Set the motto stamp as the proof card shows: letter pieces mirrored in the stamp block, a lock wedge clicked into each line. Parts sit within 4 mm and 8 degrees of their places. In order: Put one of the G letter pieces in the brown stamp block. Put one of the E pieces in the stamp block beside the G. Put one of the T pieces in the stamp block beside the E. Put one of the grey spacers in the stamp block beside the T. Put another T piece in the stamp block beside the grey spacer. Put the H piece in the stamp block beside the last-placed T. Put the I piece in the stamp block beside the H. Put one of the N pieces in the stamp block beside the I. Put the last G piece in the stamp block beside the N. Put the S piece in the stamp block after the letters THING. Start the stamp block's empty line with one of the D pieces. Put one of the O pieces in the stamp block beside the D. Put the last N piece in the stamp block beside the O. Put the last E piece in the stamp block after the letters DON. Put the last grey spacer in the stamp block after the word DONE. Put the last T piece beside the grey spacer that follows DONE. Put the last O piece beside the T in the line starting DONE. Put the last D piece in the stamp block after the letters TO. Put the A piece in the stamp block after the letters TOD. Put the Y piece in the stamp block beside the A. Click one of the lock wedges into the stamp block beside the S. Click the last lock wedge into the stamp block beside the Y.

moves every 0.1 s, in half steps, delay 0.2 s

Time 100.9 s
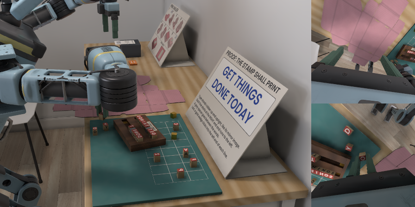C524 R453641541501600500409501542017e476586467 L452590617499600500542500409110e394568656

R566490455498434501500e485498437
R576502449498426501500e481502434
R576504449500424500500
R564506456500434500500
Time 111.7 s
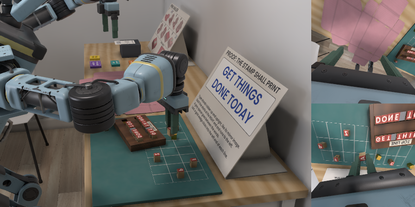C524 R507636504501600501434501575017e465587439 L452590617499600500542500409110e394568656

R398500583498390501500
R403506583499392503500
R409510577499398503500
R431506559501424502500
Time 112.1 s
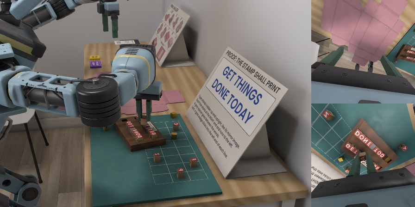C524 R485637522500600500400500500017e469586447 L452590617499600500542500409110e394568656

R454506535501452502500e512496530
R479504515501476502500
R494502506
hold
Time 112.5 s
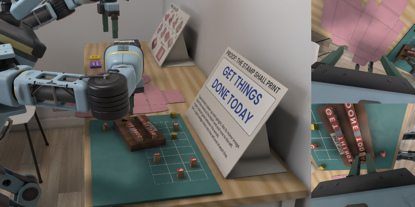C524 R474638531500600501409500460017e472586454 L452590617499600500542500409110e394568656

hold
R502516499501502497500
R503530498
R502534496
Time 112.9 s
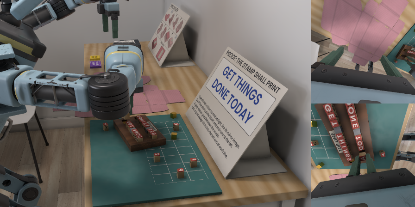C524 R474639532500600501408500460017e472587454 L452590617499600500542500409110e394568656

R504528495
R502516496499500498500
R501506497499500498513
hold
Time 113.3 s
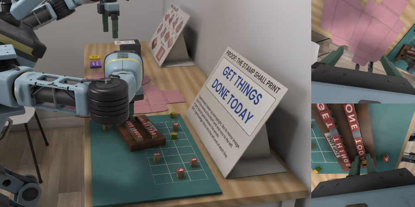C524 R474645531501600501408501460017e472589453 L452590617499600500542500409110e394568656

hold
hold
R500498500
R500490500
R500480500500502500500
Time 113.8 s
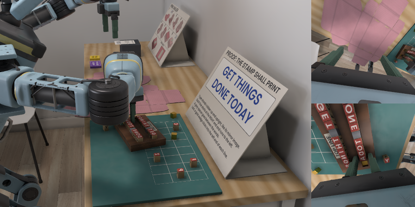C524 R474645531501600501408501460030e472589453 L452590617499600500542500409110e394568656

R496474500500512500500
R488474500500528500500
R478484502500554500500
R468494501501578502500e501494502
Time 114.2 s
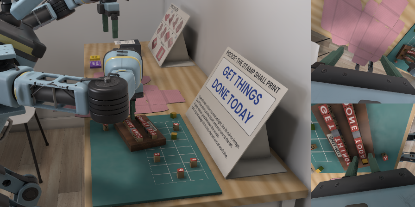C524 R474641531501600501406501466030e472587453 L452590617499600500542500409110e394568656

R462500500501590502500e501494502
R460500499500596500500e501492506
R461500501500598500500e502496508
R461502501500596500500e504500510
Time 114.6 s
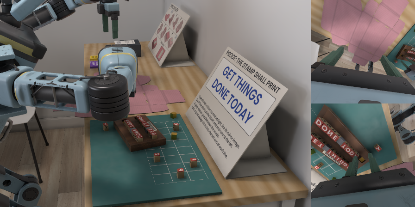C524 R466640531501600500403501525030e472586454 L452590617499600500542500409110e394568656

R465510500500584500500e504500510
R472516501501570502500e501500506
R483520499501546502500e500510504
R493518500500520500500e502510499
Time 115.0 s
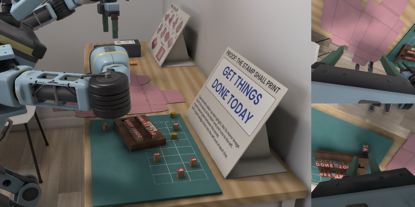C524 R458641531502600499440501580030e473586455 L452590617499600500542500409110e394568656

R497510499500506500500
hold
R500500500
hold
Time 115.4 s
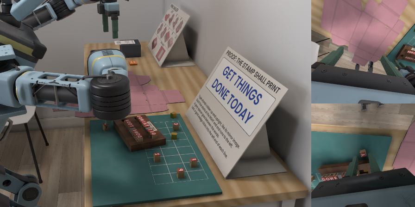C524 R457644531501600499454501589030e473587456 L452590617499600500542500409110e394568656

R500504500
R500516500
R501530502501498502500
R501526502
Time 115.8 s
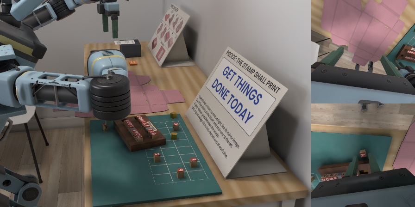C524 R457645531501600499453501588030e473588456 L452590617499600500542500409110e394568656

R500516500502500499484
hold
R500502500500500500500
hold
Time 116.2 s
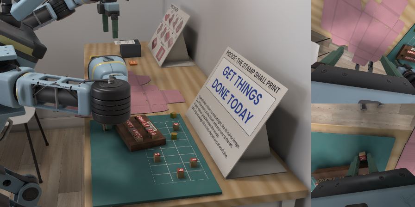C524 R456649531501600500453500588017e473591455 L452590617499600500542500409110e394568656

R500496500
R500478500
R500456500500498500500
R503444501500486500500
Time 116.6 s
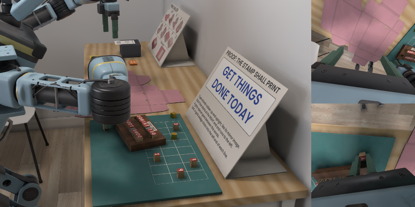C524 R457647531501600500453500588017e473590455 L452590617499600500542500409110e394568656

R511442503500470500500
R522464505498440501500e500480500
R533488508498412501500e500490504
R537500510500400500500
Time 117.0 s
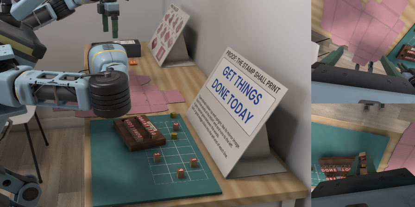C524 R459637532500600500432500573017e472585455 L452590617499600500542500409110e394568656

R537502510500398500500
R537502510500398500500
R537504510502400499500
R530508507502420499500e501502502
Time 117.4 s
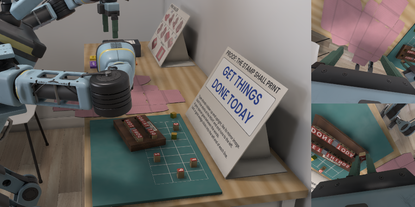C524 R467637534499600500400499505017e473586457 L452590617499600500542500409110e394568656

R519508505499444498500
R509504504499468498500
hold
R502500499
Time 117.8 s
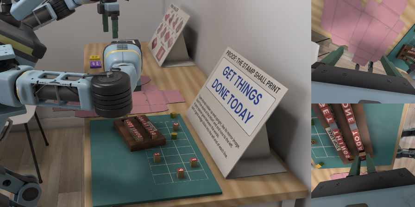C524 R472638535500600500408500461017e473587458 L452590617499600500542500409110e394568656

R502500499500500500500
R500500500
hold
R498512501
R498526501
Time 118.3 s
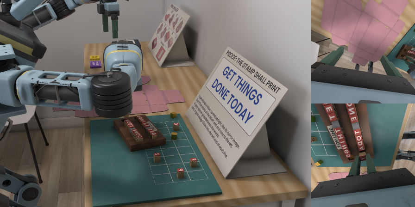C524 R472638535500600500408500460017e473587458 L452590617499600500542500409110e394568656

R502532499
R504530495
R503520493
R501510497502500499513
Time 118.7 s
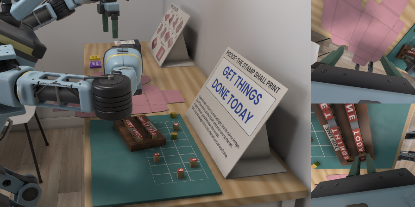C524 R472643535500600500408500460017e473590457 L452590617499600500542500409110e394568656

hold
hold
hold
R500498500
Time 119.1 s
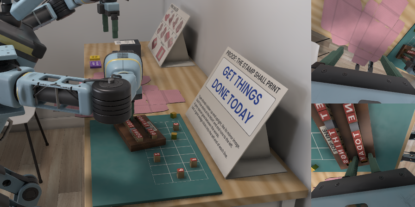C524 R473646534500600501408501460030e473590456 L452590617499600500542500409110e394568656

R500492500
R500482500
R507476496500502500500
R519474493500506500500
R545480482500516500500
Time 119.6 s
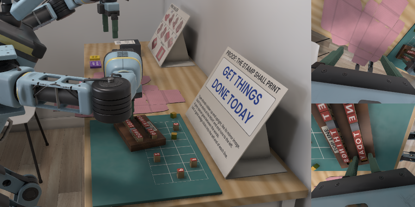C524 R473643534501600501408501460030e473589456 L452590617499600500542500409110e394568656

R572492472498524501500
R587498466500530500500
R593500464500532500500e493494481
R595500463500532500500
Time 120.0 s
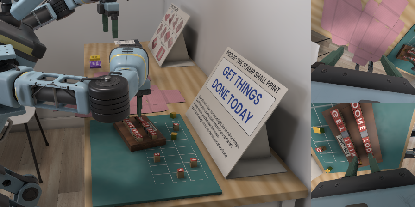C524 R485640530500600500404500473030e472588453 L452590617499600500542500409110e394568656

R593500464500532500500
R585508467500530500500
R574516471499524498500
R550520481499516498500
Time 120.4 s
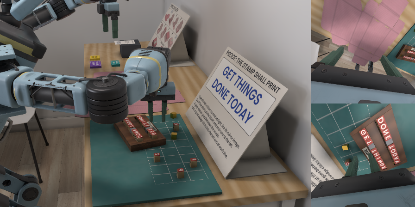C524 R505640521500600501400500498030e471588452 L452590617499600500542500409110e394568656

R525520492499508498500
R510514496
hold
hold
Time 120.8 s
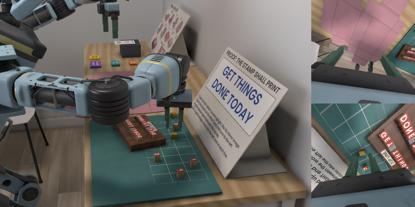C524 R515644518500600500400500508030e472590453 L452590617499600500542500409110e394568656

R498516501502502499500
R498530501
R500528500
R500516500500500500470
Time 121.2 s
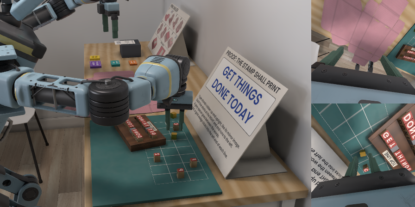C524 R515646518501600501400501509030e472591453 L452590617499600500542500409110e394568656

hold
hold
R500500500
R500496500
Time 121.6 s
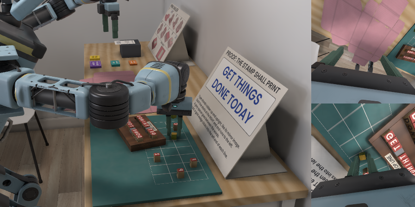C524 R515649518501600501400501509017e472592453 L452590617499600500542500409110e394568656

R500478500
R499456503
R489442509500496500500
R474442518500490500500
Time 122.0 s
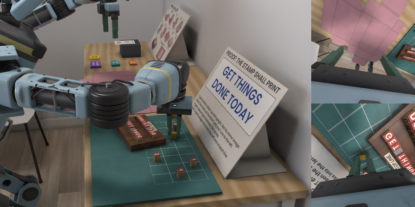C524 R515646518501600501400501509017e472590453 L452590617499600500542500409110e394568656

R452464536500480500500e502480508
R432488553500470500500e506488517
R421500562500464500500e508496525
R417502567501464502500
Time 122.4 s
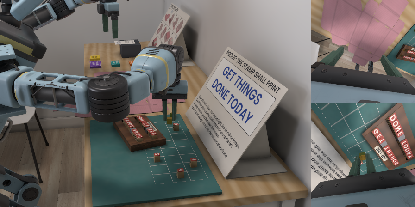C524 R507637524501600501400501498017e472586455 L452590617499600500542500409110e394568656

R418504564499464503500
R422506560500466500500
R441506545500474500500
R462506530500484500500
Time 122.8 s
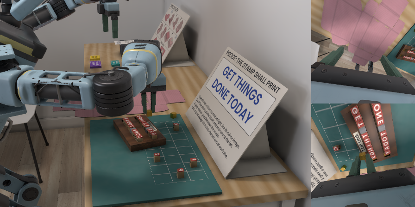C524 R489637538501600501405501470017e475587463 L452590617499600500542500409110e394568656

R482504513501492502500
R495502503
hold
hold
